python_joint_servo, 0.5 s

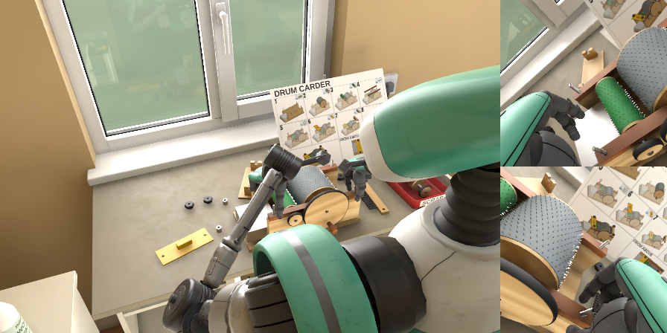R joints 65 56 -75 120 38 -76 69, 475 -159 957, -1 -1 -100, 100 -5 0, 17, tips 15 25 124, 15 69 125, 6 43 74, -10 40 66, -22 39 60. L joints 40 25 -42 117 19 -100 47, 477 77 1000, 0 1 -100, -100 2 0, 70, tips 15 2 126, 19 -97 126, 4 -69 119, -10 -40 66, -21 -40 59. Torso joints 319. Base. Camera -215 331 1655, 77 -22 -59, -31 -95 -5
right.servo_j([1.137, 0.969, -1.312, 2.102, 0.664, -1.333, 1.210])
right.gripper.move(0.017)
right.move_thumb(0.015, 0.025, 0.124)
right.move_index(0.015, 0.069, 0.125)
right.move_middle(0.006, 0.043, 0.074)
right.move_ring(-0.010, 0.040, 0.066)
right.move_little(-0.022, 0.039, 0.060)
left.servo_j([0.700, 0.439, -0.727, 2.050, 0.327, -1.742, 0.812])
left.gripper.move(0.070)
left.move_thumb(0.015, 0.002, 0.126)
left.move_index(0.019, -0.097, 0.126)
left.move_middle(0.004, -0.069, 0.119)
left.move_ring(-0.010, -0.040, 0.066)
left.move_little(-0.021, -0.040, 0.059)
torso.move(0.319)
base.move(0.000, 0.000, 0.000)

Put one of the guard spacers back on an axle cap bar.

right.move_thumb(0.016, 0.025, 0.124)
right.move_middle(0.006, 0.043, 0.075)
right.move_little(-0.021, 0.039, 0.060)
left.gripper.move(0.096)
left.move_thumb(0.016, 0.012, 0.124)
left.move_index(0.024, -0.106, 0.124)
left.move_middle(0.006, -0.106, 0.126)
left.move_little(-0.022, -0.040, 0.059)
